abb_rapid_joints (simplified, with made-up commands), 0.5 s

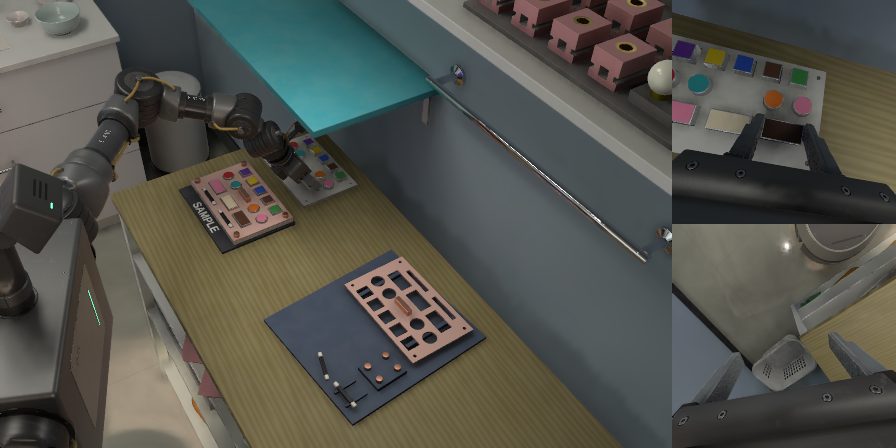R joints -18 134 22 114 -69 37 136, 417 -451 257, 0 0 -100, 0 100 0, 110. L joints 104 75 -120 87 -44 -16 -58, 566 653 40, 53 23 -82, 39 -92 0, 51. Torso joints 621. Base. Camera 421 -803 1289, 10 71 -69, 99 -14 0
T_ROB_R: MoveAbsJ [-17.5,134.1,21.9,113.8,-68.8,36.7,136.4], v10, fine, tool0;
T_ROB_R: g_MoveTo 110.0;
T_ROB_L: MoveAbsJ [104.2,75.3,-120.4,87.5,-44.2,-15.5,-58.4], v10, fine, tool0;
T_ROB_L: g_MoveTo 50.7;
Set_torso [620.8];
Set_base [0.0,0.0,0.0];

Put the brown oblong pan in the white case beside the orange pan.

T_ROB_R: MoveAbsJ [-17.6,134.1,21.9,113.7,-68.8,36.7,136.4], v10, fine, tool0;
T_ROB_L: MoveAbsJ [102.5,75.1,-120.7,87.1,-42.2,-15.7,-58.5], v30, fine, tool0;
T_ROB_L: g_MoveTo 45.4;
